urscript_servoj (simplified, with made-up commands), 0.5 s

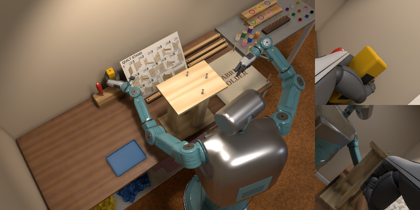R joints 83 51 -44 87 -40 94 121, 451 -202 1093, -15 47 -87, -26 83 50, 0, tips 21 44 80, 17 48 125, 6 44 75. L joints 60 19 -10 57 -53 -36 159, 793 463 1020, 100 0 4, 0 -100 -3, 0, tips 16 -38 120, 21 -52 122, 5 -41 119. Torso joints 226. Base. Camera -310 525 2397, 48 -16 -86, -34 -94 -2
right: servoj([1.4482, 0.8980, -0.7728, 1.5246, -0.6915, 1.6323, 2.1149])
right: rq_move(255)
right: set_thumb([0.021, 0.044, 0.080])
right: set_index([0.017, 0.048, 0.125])
right: set_middle([0.006, 0.044, 0.075])
left: servoj([1.0392, 0.3400, -0.1704, 1.0006, -0.9319, -0.6228, 2.7769])
left: rq_move(255)
left: set_thumb([0.016, -0.038, 0.120])
left: set_index([0.021, -0.052, 0.122])
left: set_middle([0.005, -0.041, 0.119])
set_torso([0.226])
set_base([0.000, 0.000, 0.0000])

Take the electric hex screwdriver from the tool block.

right: servoj([1.4471, 0.8992, -0.7723, 1.5260, -0.6910, 1.6319, 2.1146])
right: set_thumb([0.021, 0.044, 0.081])
left: servoj([1.0775, 0.3506, -0.1603, 1.0665, -0.8025, -0.6647, 2.6128])
left: set_thumb([0.017, -0.058, 0.111])
left: set_index([0.019, -0.031, 0.112])
left: set_middle([0.005, -0.035, 0.115])
set_base([0.000, 0.000, 0.0001])
